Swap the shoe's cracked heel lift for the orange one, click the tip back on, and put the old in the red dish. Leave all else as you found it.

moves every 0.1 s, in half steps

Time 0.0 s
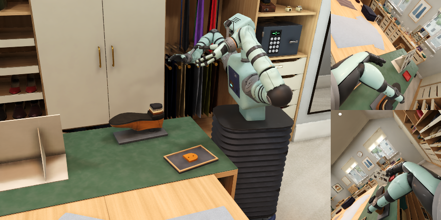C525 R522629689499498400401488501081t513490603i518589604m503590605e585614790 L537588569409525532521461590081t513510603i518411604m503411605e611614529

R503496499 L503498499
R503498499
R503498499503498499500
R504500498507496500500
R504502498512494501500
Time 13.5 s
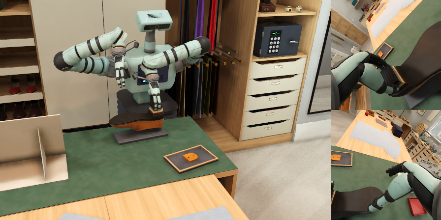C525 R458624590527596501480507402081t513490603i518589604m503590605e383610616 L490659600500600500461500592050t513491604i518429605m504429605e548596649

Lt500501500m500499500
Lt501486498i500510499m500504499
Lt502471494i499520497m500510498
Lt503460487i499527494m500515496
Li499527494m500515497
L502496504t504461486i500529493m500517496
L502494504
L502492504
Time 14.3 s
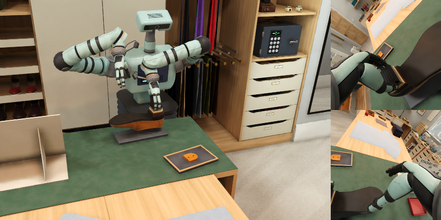C525 R458624590527596501480507402081t513490603i518589604m503590605e383610616 L490659601500600501461499592045t513488605i518431605m503430605e548596649

L501490503
L501488503
L502488504
L502490504
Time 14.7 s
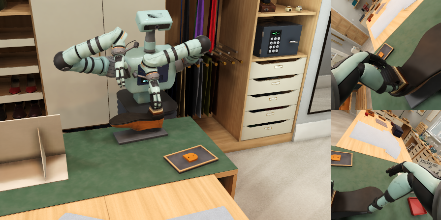C525 R458624590527596501480507402081t513490603i518589604m503590605e383610616 L490657601500600500461500592045t513488605i518431605m503431605e548595650

L501492503
L502492501
L501488503
L501480503
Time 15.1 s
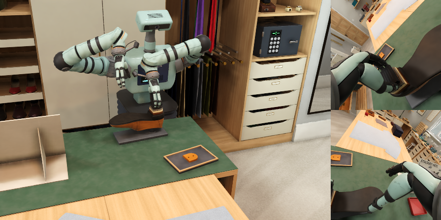C525 R458624590527596501480507402081t513490603i518589604m503590605e383610616 L490656601500600500461500592045t513488605i518431605m503431605e548595650

L505472503
L524470504496502499500
L545472504491504499500
L573480503488506499500
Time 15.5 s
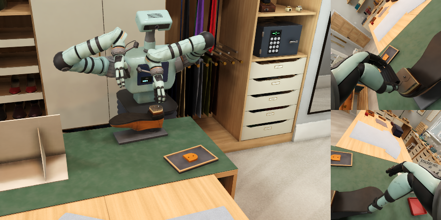C525 R458624590527596501480507402081t513490603i518589604m503590605e383610616 L496650601500600496463504593045t513488605i518431605m503431605e553591653

L590488503487508498500e587506528
L600494502485510497500
L600498502482510498500
L599502504479510498500
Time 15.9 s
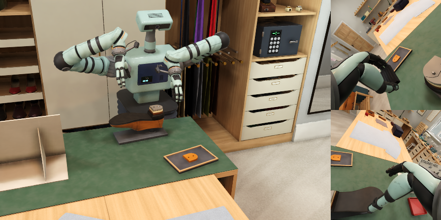C525 R458624590527596501480507402081t513490603i518589604m503590605e382610616 L518650600501598483470517594045t513488605i518431605m503431605e574593662

L596502504479510495500
L587502503481510497500
L574502504484510499500
L558502503487506498500
